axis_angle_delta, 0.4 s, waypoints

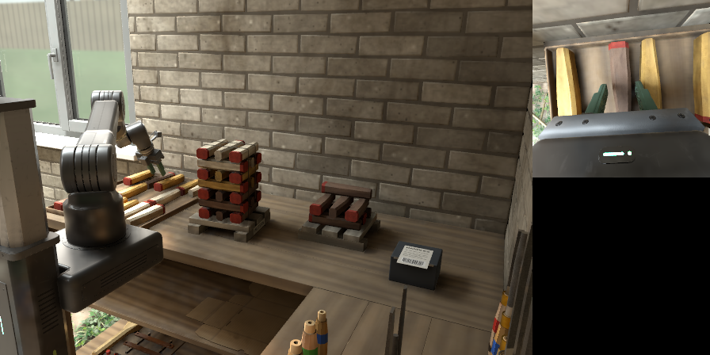R 784 436 65, 48 1 -88, 2 -100 0, 47. Base. Camera -689 -893 625, 84 45 -29, 48 -88 1

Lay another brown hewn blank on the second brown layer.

position: 1.8 -0.1 -3.7; rotation: -0.61 0.79 0.01 0.1
base: 0.0 0.0 0.0
